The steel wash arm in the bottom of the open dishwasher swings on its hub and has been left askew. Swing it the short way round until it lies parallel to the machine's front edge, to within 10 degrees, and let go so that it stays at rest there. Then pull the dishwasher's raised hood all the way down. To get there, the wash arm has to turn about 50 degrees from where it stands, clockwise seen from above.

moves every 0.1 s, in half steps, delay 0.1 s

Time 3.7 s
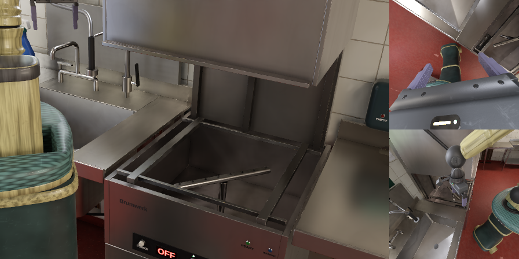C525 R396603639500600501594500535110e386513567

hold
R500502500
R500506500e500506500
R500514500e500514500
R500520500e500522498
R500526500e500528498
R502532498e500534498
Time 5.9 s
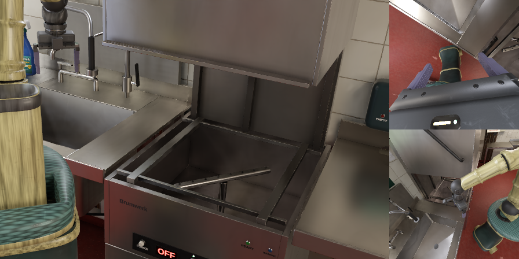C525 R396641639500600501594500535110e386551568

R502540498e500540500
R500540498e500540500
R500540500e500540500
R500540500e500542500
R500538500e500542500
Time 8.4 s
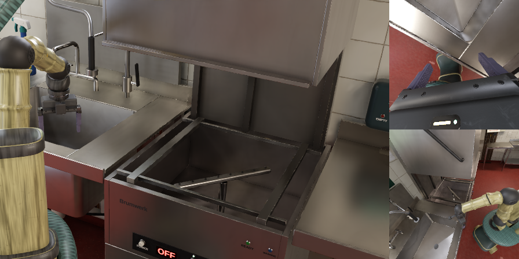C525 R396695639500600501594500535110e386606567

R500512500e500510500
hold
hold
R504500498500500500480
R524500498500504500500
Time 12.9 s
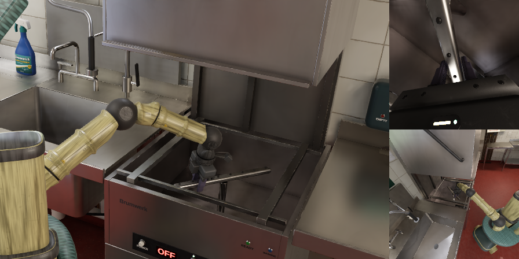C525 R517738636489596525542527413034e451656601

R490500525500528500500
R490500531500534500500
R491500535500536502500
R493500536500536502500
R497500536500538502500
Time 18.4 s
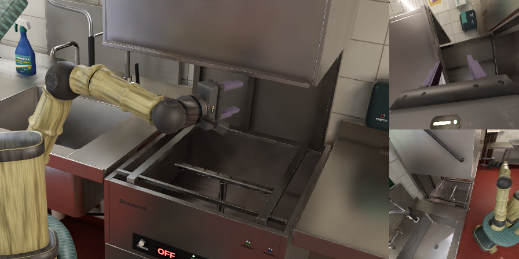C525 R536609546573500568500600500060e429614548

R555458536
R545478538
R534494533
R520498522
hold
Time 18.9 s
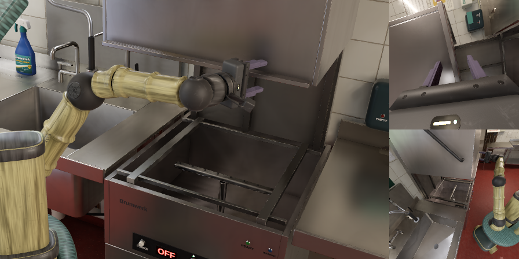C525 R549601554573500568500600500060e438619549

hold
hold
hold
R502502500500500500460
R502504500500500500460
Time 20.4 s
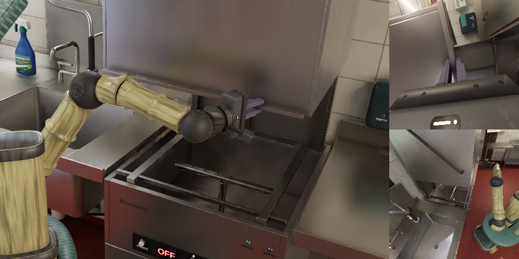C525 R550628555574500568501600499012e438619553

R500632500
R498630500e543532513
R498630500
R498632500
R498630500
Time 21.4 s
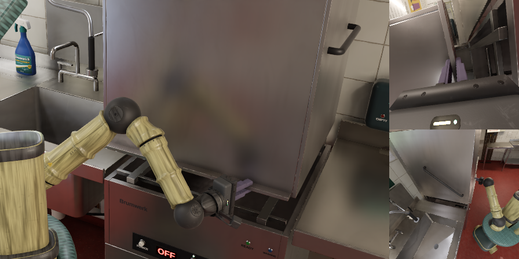C525 R550690555574500567501600499012e463641556

R498588500
R498574500
R498558500
R498548500
R498538500
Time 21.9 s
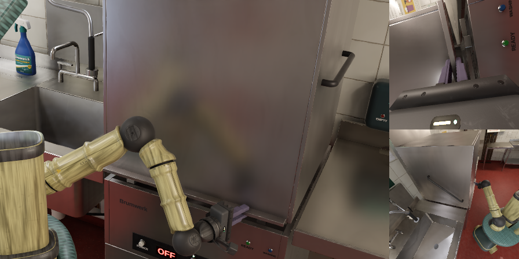C525 R550707555574500568501600499012e470651555

R498532500
R498530500
R498528500
R498522500
R498520500502500502500
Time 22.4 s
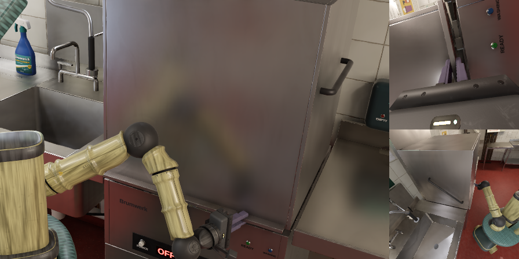C525 R550711555574500568501600499012e471654555

hold
hold
R498512500502500502540
R498506500502500502540
R500492500502500500534
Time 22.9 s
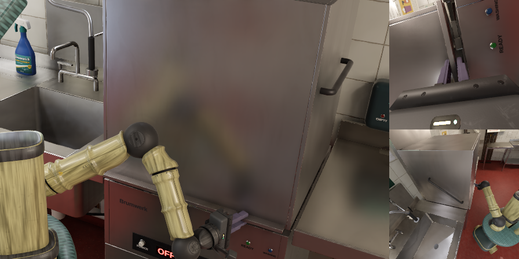C525 R550713555574501568499600499037e471654555

R496492498
R483498485
R465500465
R448500448
R440500441e500496472
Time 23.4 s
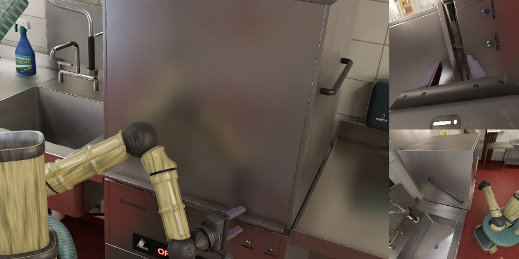C525 R544712550574500567499600500060e471652551

R446500448e502500476
R457500461
R476500478
hold
hold
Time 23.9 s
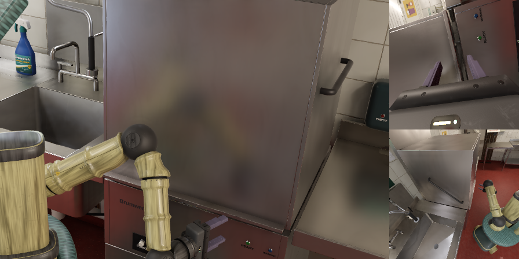C525 R533712539574500567499600500060e471651547

hold
R500500500
hold
hold
hold
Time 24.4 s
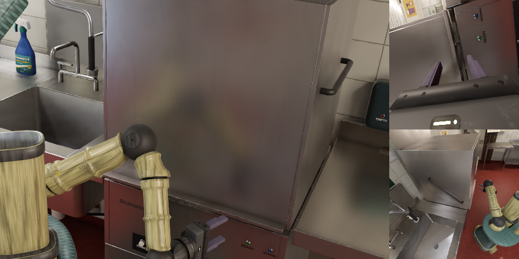C525 R533712539574500568499600500060e471651547

hold
hold
hold
hold
hold
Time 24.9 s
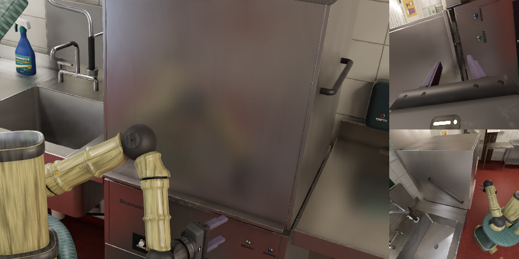C525 R533712539574500568499600500060e471651547

hold
hold
hold
hold
hold
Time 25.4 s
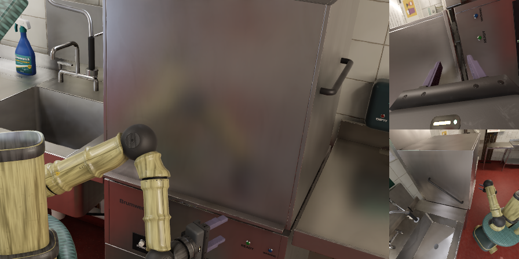C525 R533712539574500568499600500060e471651547

done
